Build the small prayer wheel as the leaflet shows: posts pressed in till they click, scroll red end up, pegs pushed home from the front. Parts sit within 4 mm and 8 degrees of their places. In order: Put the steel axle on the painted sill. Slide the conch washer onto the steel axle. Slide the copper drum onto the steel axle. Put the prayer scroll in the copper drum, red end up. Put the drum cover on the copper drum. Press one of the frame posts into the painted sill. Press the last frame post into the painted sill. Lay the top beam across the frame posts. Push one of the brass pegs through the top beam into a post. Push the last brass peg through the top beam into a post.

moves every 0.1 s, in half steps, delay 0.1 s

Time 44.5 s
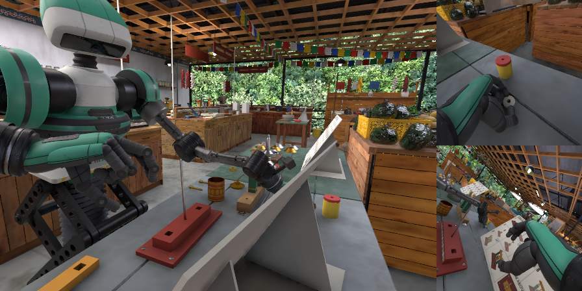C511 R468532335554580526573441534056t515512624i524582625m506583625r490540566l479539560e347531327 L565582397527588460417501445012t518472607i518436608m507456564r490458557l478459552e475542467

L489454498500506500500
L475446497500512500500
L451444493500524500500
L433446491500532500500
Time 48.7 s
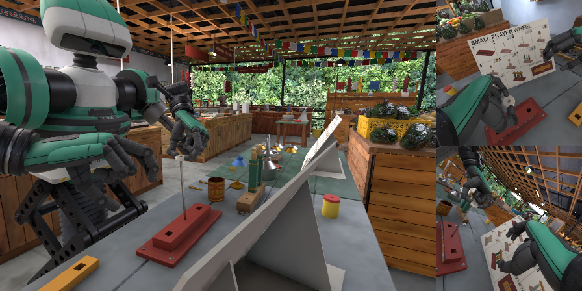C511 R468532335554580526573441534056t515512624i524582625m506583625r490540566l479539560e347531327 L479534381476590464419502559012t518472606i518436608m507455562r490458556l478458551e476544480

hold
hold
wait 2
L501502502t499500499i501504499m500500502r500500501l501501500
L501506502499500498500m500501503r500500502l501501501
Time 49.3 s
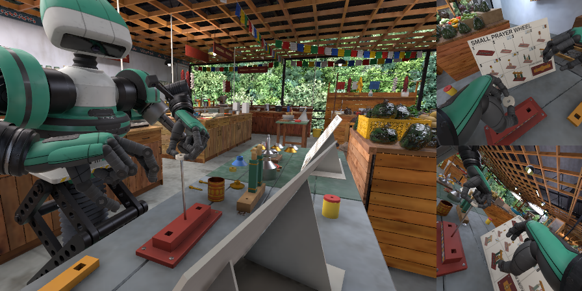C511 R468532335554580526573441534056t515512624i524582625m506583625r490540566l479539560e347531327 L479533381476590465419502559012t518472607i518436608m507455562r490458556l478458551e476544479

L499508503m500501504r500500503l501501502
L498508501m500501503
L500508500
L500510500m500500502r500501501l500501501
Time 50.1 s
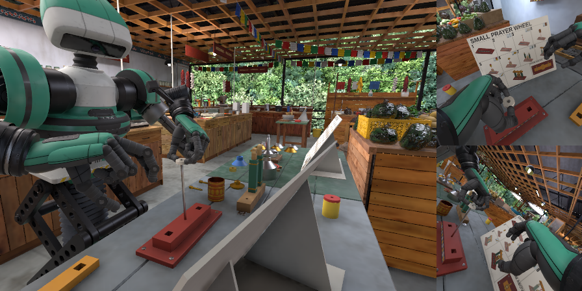C511 R468532335554580526573441534056t515512624i524582625m506583625r490540566l479539560e347531327 L480536381477590464419503559012t517473606i518436608m507456568r490459560l478460554e475545481

L504518502
L507534503
L509548506
L509550506
L506560506
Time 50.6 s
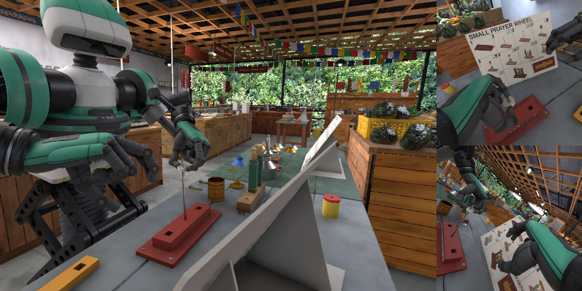C511 R468532335554580526573441534056t515512624i524582625m506583625r490540566l479539560e347531327 L481542381477590464419502559012t517473606i518436608m507456568r490459560l478460554e473547485

L504568502
L500572500
L500574500
L500574500
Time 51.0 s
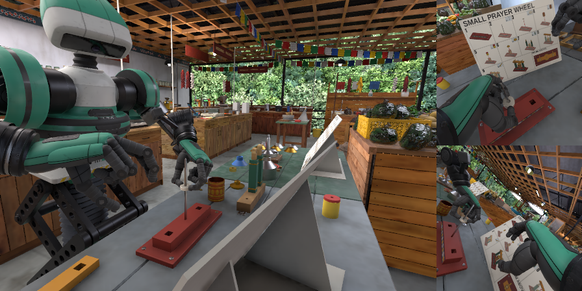C511 R468532335554580526573441534056t515512624i524582625m506583625r490540566l479539560e347531327 L482555382477590464419502559012t517473606i518436608m507456568r490459560l478460554e468550491

L501572502
L499562503
L498548501e490504514
L500530500
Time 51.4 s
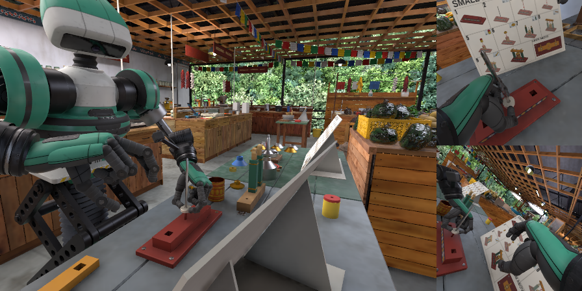C511 R468532335554580526573441534056t515512624i524582625m506583625r490540566l479539560e347531327 L482569382477590464419502559012t517473606i518436608m507456568r490459560l478460554e463553495

L500520500
L501510502
hold
hold
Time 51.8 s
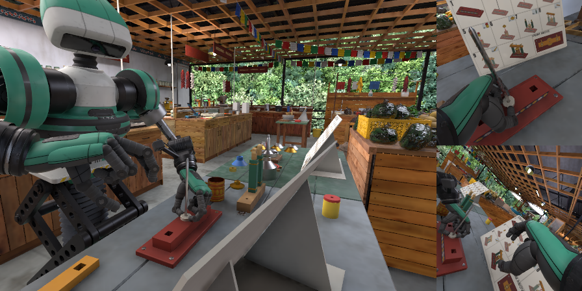C511 R468532335554580526573441534056t515512624i524582625m506583625r490540566l479539560e347531327 L481573382477590464419503559012t517473606i518436608m507456568r490459560l478460554e462553496

L500500500t500499500i500504498m500500499
hold
hold
Lm500500499r500499499
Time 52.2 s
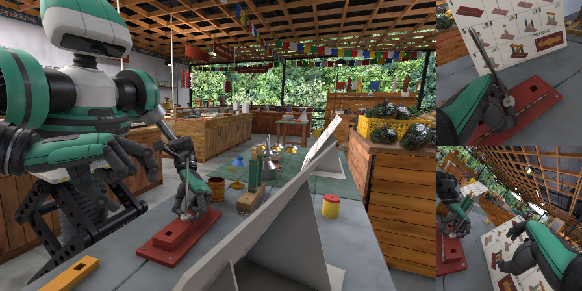C511 R468532335554580526573441534056t515512624i524582625m506583625r490540566l479539560e347531327 L482573382477590464419502559012t518473606i518436608m507456567r490459560l478460554e463553496

L500500500
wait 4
Li500502499
Lt500501500i500500501
Li500499500
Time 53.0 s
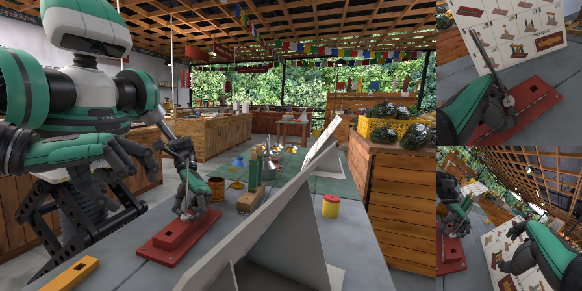C511 R468532335554580526573441534056t515512624i524582625m506583625r490540566l479539560e347531327 L482573382477590464419502559012t518473607i518436608m507456567r490458559l478460554e463553496

Lt500502500i500498500
Lt500503500i500498499
Lt499504500i499497499
Lt498508501i499493499m500500503r500500502l500500502
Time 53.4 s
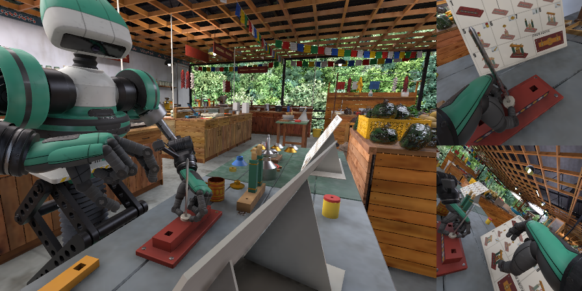C511 R468532335554580526573441534056t515512624i524582625m506583625r490540566l479539560e347531326 L482573382477590464419502559015t518475606i517434608m507456567r490458559l478460554e462553496

Lt498508501m500500505l500500503
Lt498506500m500500506
Lr500500502
Lt500502500m500500503l500500502
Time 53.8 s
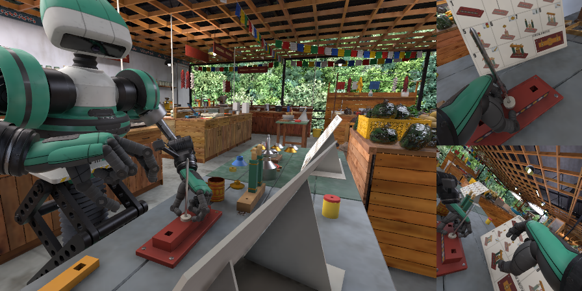C511 R468532335554580526573441534056t515512624i524582625m506583625r490540566l479539560e347531327 L482573382477590464419502559026t517482607i517427607m507456571r490458561l478460557e463553496

Lt500502500r500500502
Lr500500502l501500501
Lt500501500l501500501
hold
L499496503t500500499r500501501l500501501
L505476511
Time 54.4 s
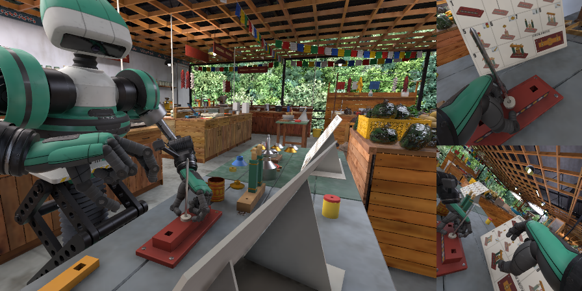C511 R468532335554580526573441534056t515512624i524582625m506583625r490540566l479539560e347531327 L482573382476590464419502559026t517483607i517427607m507456574r490458564l479460559e463553496

L513454520499500498500t500499499r500501501
L517448527t500497500r500501501
L514458526499502498500
L507476519
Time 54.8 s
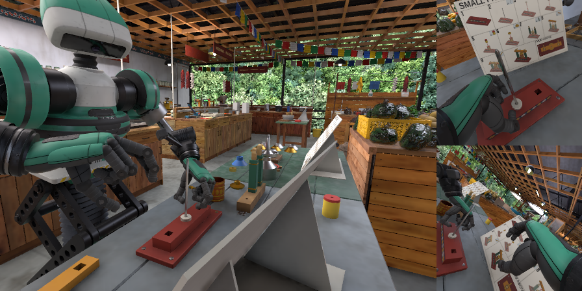C511 R468532335554580526573441534056t515512624i524582625m506583625r490540566l479539560e347531327 L484565386477590464419503559024t517481606i517427607m507456574r490460566l478461560e465551498

hold
hold
hold
Lt500500502i500498503m499500501
Lt501505510i500491512m499499514
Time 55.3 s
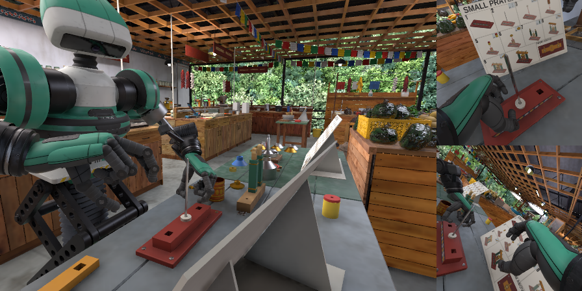C511 R468532335554580526573441534056t515512624i524582625m506583625r490540566l479539560e347531327 L484563388477590464420504559023t517480606i517427607m507456574r490460566l478461560e465550500

Lt502516516i503479517m498483537
Lt500527514i503473512m499460546
Lt498526507i506482505m501448534
Li505493501m502460515
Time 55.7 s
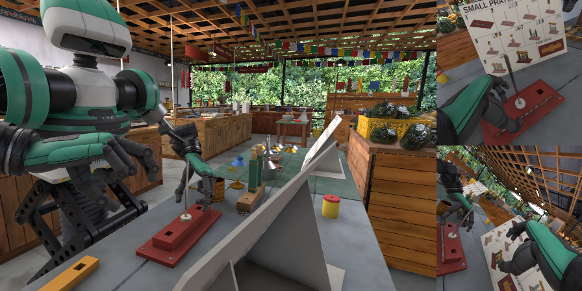C511 R468532335554580526573441534056t515512624i524582625m506583625r490540566l479539560e347531327 L485564388477590464420504560071t518501624i519400625m504430619r490460566l478461560e466550500

Lt498507499i504496499m501476501
Lm500487499
hold
hold
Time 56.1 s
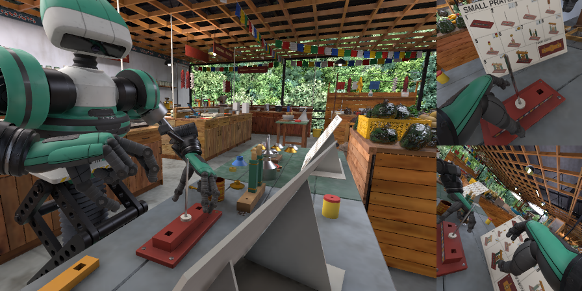C511 R468532335554580526573441534056t515512624i524582625m506583625r490540566l479539560e347531327 L485563388477590464420504560096t515512623i523398625m506396625r490460566l478461560e466550500

Le489510493
Li500496499e466530479
Le445544469
L499500498e435546461
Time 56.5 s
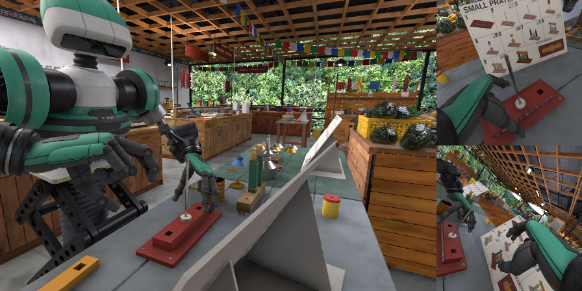C511 R468532335553581526573441534056t515512624i524582625m506583625r490540566l479539560e347531326 L485563388477590464420504560096t515512623i523396625m506394625r490460566l478461560e463553499

Le430542457
Le439532460
L498500501
hold
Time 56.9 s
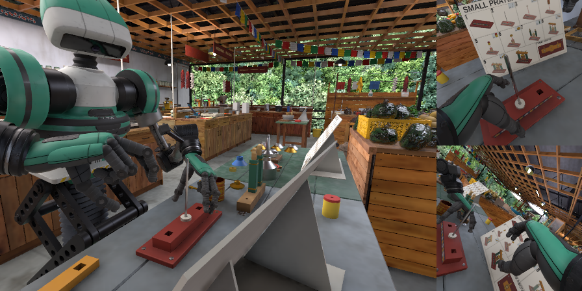C511 R468532335554580526573441534056t515512624i524582625m506583625r490540566l479539560e347531326 L485563388477590464420504559096t515512623i523394624m506394625r490460566l478461560e450561491

hold
hold
L511492529499502498500t500495501i500508501m500505500
L524486560498506497500t500490501m500511500
L537480588497508495500t500492501i500507500m500505500
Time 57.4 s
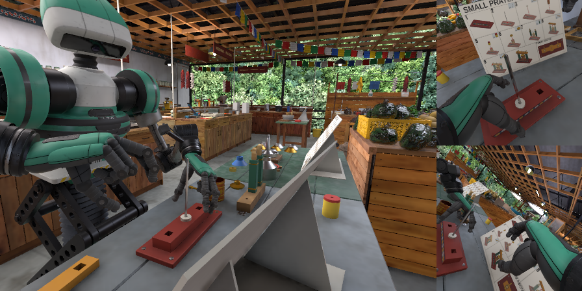C511 R468532335554580526573441534056t515512624i524582625m506583625r490540566l479539560e347531327 L485563389478590464420504560096t515511623i523396625m506395625r490460566l478461560e449561492

L542476599497508495500t500494500i500504500m500505500
L543474605497508495500t500497500e490476585
L542474604497508495500t500492501i500504501m500506500r500500498l501500498
L540476605497508495500t500499500i500501500m500501500r500500501l501500500
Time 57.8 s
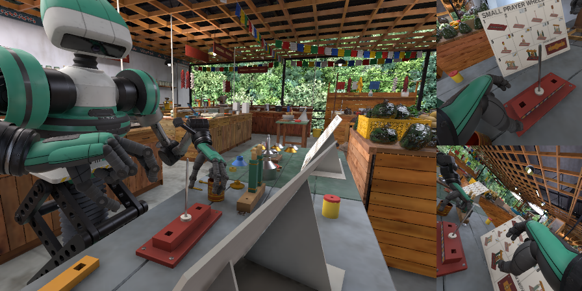C511 R468532335554580526573441534056t515512624i524582625m506583625r490540566l479539560e347531327 L493559408479590463423509564083t515501624i523405625m506403625r490460566l478461560e448557508

L543476605497508495500t500502500m500501500r500500501
L543478605495510496500r500500501l500500501
L542482599495510496500t500502500
L534496583497508495500
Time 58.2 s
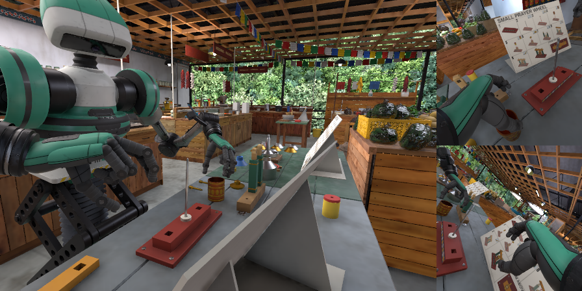C511 R468532335554580526573441534056t515512624i524582625m506583625r490540566l479539560e346531327 L501554429480590461428513568080t515501625i523406625m506405625r490460566l479461560e444550523

L525508562498504497500
L513510535499502498500
hold
hold
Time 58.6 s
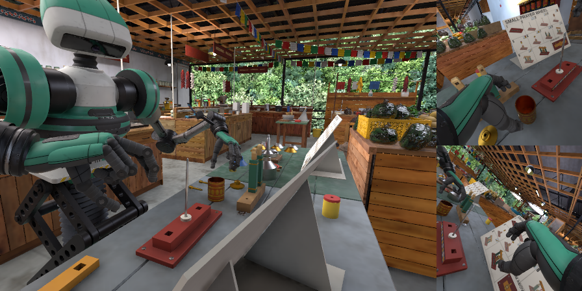C511 R468532335554580526573441534056t515512624i524582625m506583625r490540566l479539560e347531327 L506554442481590460431517570081t515501625i523406625m506405625r490460566l479461560e440548528

hold
L493522488
L485542476
L481554470e478520483
